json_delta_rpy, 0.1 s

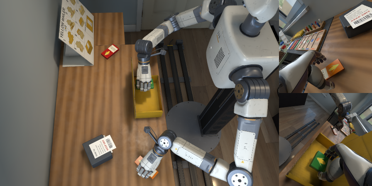R 419 -47 108, 0 -1 -100, 0 100 -1, 53, tips 15 10 124, 21 78 126, 4 78 126, -12 80 121, -28 74 109. L 455 376 40, 0 0 -100, -73 -68 0, 78, tips 15 -1 125, 21 -94 126, 3 -93 125, -12 -94 121, -28 -95 107. Camera 568 620 1256, -8 -47 -88, -100 8 5

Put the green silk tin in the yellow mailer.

{"right": {"position": {"x": 0.0, "y": 0.0, "z": -20.9}, "grip": 0.40}}
